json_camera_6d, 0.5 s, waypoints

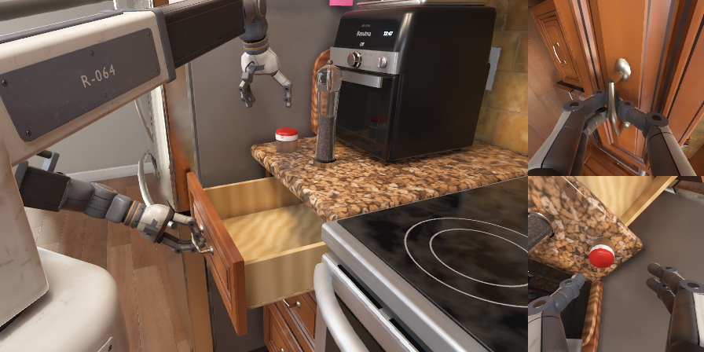R 12 -195 920, 19 67 72, -92 -14 37, 87, tips 0 -53 145, 12 51 147, -12 52 147. L -154 154 848, 87 41 29, 49 -83 -29, 0, tips 0 1 143, 12 -3 145, -12 -2 145. Camera 527, -1 -92 -39
{"right": {"position": [0.012, -0.195, 0.920], "rotation": [-0.345, 0.731, -0.589, -0.920, -0.139, 0.367], "gripper": 0.087, "thumb": [0.000, -0.053, 0.145], "index": [0.012, 0.051, 0.147], "middle": [-0.012, 0.052, 0.147]}, "left": {"position": [-0.154, 0.154, 0.848], "rotation": [-0.118, -0.388, 0.914, 0.485, -0.826, -0.288], "gripper": 0.000, "thumb": [0.000, 0.001, 0.143], "index": [0.012, -0.003, 0.145], "middle": [-0.012, -0.002, 0.145]}}

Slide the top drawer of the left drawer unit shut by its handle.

{"right": {"position": [0.002, -0.201, 0.915], "rotation": [-0.345, 0.729, -0.591, -0.920, -0.139, 0.366], "gripper": 0.088, "thumb": [0.000, -0.053, 0.145], "index": [0.012, 0.052, 0.147], "middle": [-0.012, 0.052, 0.147]}, "left": {"position": [-0.034, 0.132, 0.892], "rotation": [-0.306, -0.369, 0.877, 0.325, -0.907, -0.269], "gripper": 0.000, "thumb": [0.000, -0.018, 0.131], "index": [0.012, 0.013, 0.137], "middle": [-0.012, 0.013, 0.136]}}
